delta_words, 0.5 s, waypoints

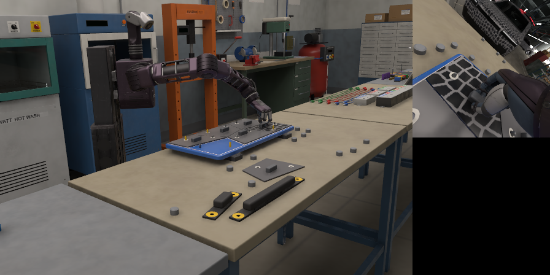R 256 415 1737, 4 100 1, 77 -2 -64, 13, tips 13 22 104, 19 48 105, 5 48 105, -8 36 47, -18 35 43. Base. Camera 468, -1 26 97, 100 3 0

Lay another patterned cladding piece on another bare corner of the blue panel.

R down 1 away 1 open 5t500497500i500503500m500503500r500499500l500500500 B500500500
